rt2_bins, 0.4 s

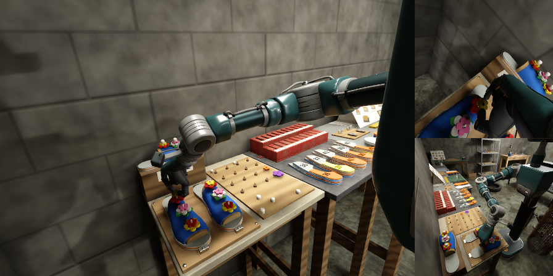R 524 196 95, 0 -1 -100, 92 38 0, 11, tips 18 28 106, 18 64 108, 6 45 64, -10 43 57, -22 41 53. Base. Camera 39 289 419, 87 -38 -32, -42 -90 -10

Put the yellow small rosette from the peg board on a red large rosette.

0 128 128 121 128 128 128 255 128 128 128 128 128 128 128 128 128 128 128 128 128 128 128 128 128 128
